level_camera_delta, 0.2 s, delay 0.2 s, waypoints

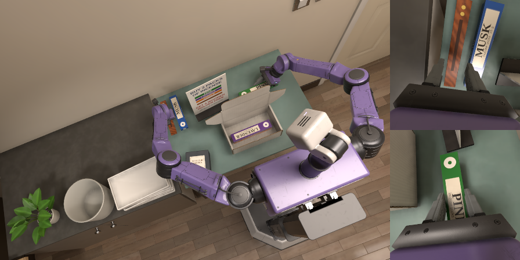R 122 1431 723, -59 78 -23, -36 0 93, 43. L -374 1426 567, -7 97 21, 94 0 34, 48. Base. Camera 1488, -15 93 33, 99 16 0

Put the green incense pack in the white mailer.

R496381487501500500498 L500500499501500500500 B500500500
